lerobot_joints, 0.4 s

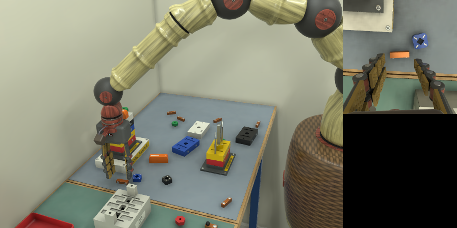R joints -17 39 26 66 0 48 106, 706 206 54, 0 0 -100, -100 -1 0, 52. Torso joints 273. Camera 244 1006 705, 29 -84 -45, -95 -30 -5
{"j1.pos": -16.9, "j2.pos": 38.7, "j3.pos": 26.2, "j4.pos": 66.1, "j5.pos": 0.0, "j6.pos": 48.4, "j7.pos": 106.4, "grip.pos": 39, "t1.pos": 273.2}

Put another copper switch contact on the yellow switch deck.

{"j1.pos": -17.0, "j2.pos": 40.8, "j3.pos": 26.8, "j4.pos": 65.3, "j5.pos": -0.1, "j6.pos": 46.8, "j7.pos": 106.0, "grip.pos": 26, "t1.pos": 273.1}
